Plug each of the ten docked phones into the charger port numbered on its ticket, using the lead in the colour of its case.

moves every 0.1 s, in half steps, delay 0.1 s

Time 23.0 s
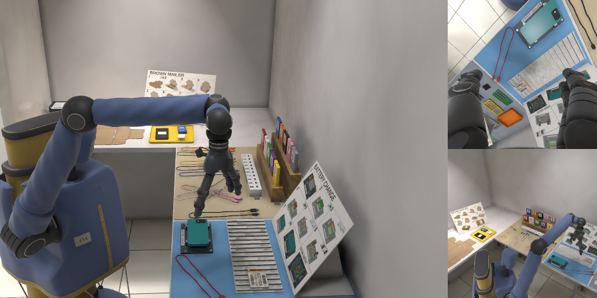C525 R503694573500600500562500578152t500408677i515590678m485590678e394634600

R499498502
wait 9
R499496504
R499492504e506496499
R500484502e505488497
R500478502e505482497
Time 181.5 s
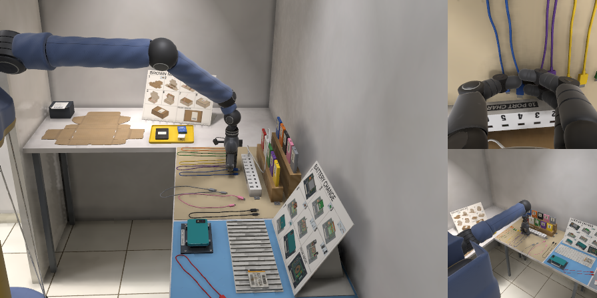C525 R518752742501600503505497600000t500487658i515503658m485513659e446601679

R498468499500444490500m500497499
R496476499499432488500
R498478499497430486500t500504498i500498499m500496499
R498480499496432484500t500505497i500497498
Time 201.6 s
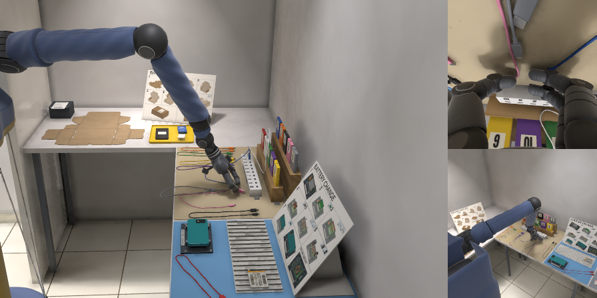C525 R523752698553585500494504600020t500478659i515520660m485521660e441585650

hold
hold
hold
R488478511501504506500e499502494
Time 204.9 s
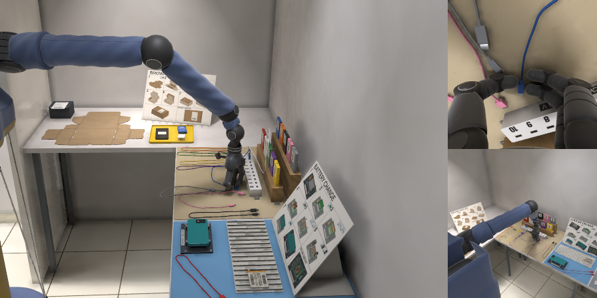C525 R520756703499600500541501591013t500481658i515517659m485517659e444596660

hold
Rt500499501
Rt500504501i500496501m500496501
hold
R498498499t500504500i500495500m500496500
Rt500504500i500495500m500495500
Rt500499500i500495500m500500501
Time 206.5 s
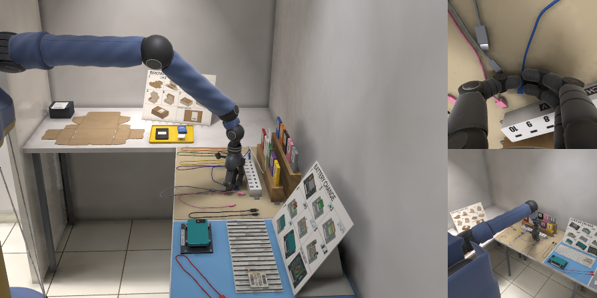C525 R520756703500600500541501591001t500487658i515509659m485512660e444596660

R498472499t500503499i500499499
R498458499501496498500
R496446499501484498500t500504498i500498499m500496498
R497432505501456494500m500495498
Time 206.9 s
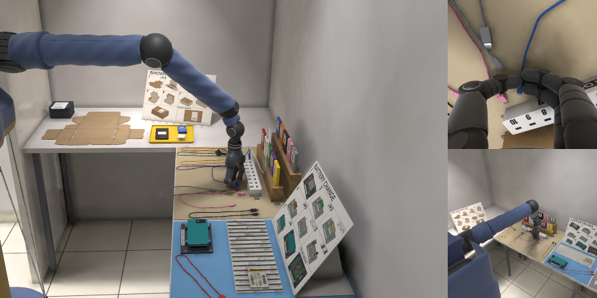C525 R520751703500600500540500592000t500488658i515508659m485511660e443593657

R502426516500428490500t500505497i500498499
R507430527499414488500i500497499m500494498
R511438538497410486500t500506497e496468509
R513448544496410483500i500497499m500493497e499476515
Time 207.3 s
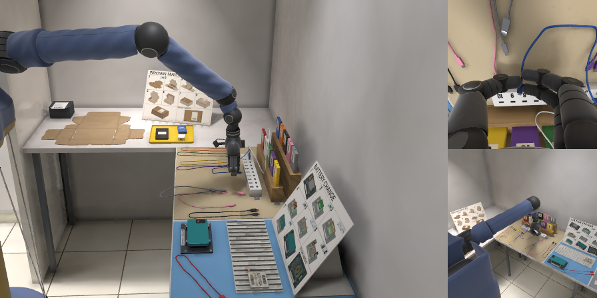C525 R520738705506600501502499600000t500488658i515507658m485511660e441582652

R514456548493412481500t500507496i500497499e500480518
R514458548491412480500
R514460548489412478500
R513460546486414475500
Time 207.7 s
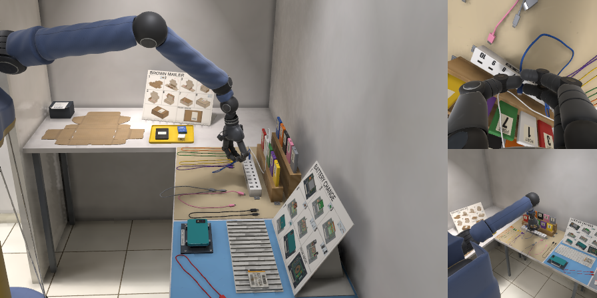C525 R524726716518598505433509573000t500488659i515506659m485511660e440574654

R511460547483416471500
R511460547480418468500
R513460546477418466500
R518460547475422465500e500486525
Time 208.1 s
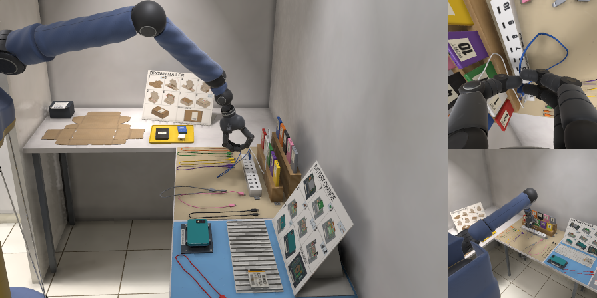C525 R528718727534594509407532516000t500488659i515505659m485511660e438566658

R520462547472424461500e502492526
R522462548467426457500
R526460547464430453500
R530462548462434452500
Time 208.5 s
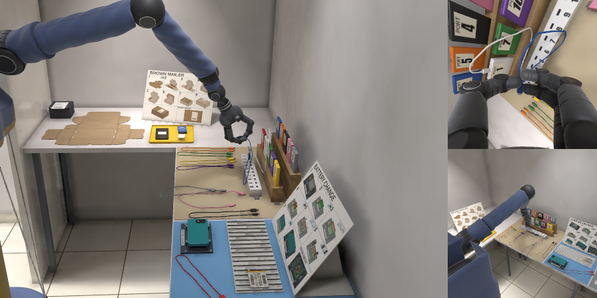C525 R533710738553584514428553456000t500488659i515505659m485511660e437560663

R534462547459438448500
R537460551455444443500
R542458554454450439500
R544458555456460437500
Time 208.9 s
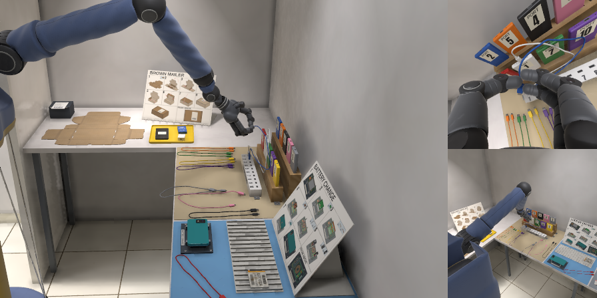C525 R541702750573565520480550416000t500488659i515505659m485511660e437558673

R544460555457468434500
R546460555460476438500
R550462552466484444500
R552464551473488447500e524594529
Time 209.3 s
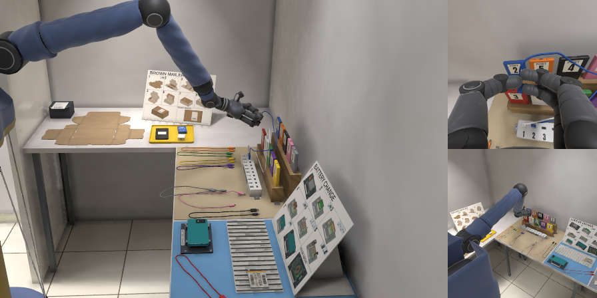C525 R552693763590534525520518404000t500488659i515505659m485511660e440565684

R565476546479492456500e524610523
R581488536485494464500e523626519
R577498520492496477500
R558506509
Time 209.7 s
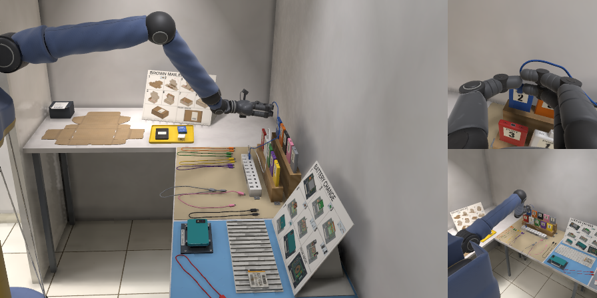C525 R566687774596509527528493404000t500488659i515505659m485511660e444583690

R531500501
R507496496502500500500
R497494497
hold
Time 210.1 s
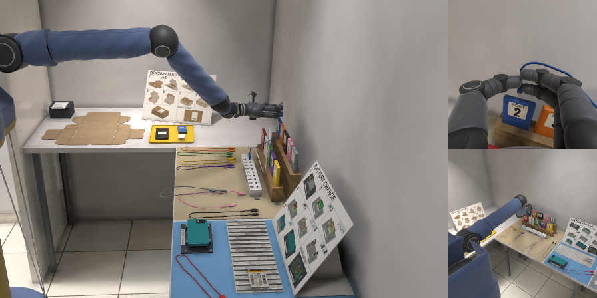C525 R575689776596505528528492404000t500488659i515505659m485511660e445592690

hold
hold
hold
hold
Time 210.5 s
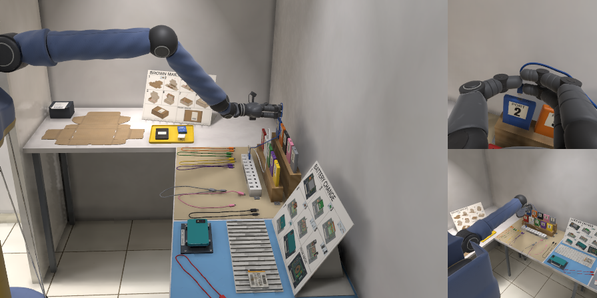C525 R575689776596506528528492404000t500488659i515505659m485511660e445593690

hold
R497498497500506500500
R497504497500514500500
R499506496502518501500
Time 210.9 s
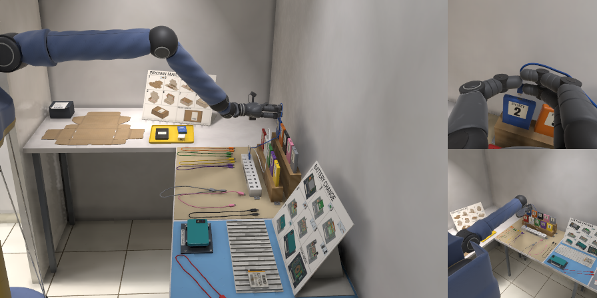C525 R575689776597506525525492404000t500488659i515505659m485511660e445593690

R499506496502518501500
R497504497
R497502497
R497502497
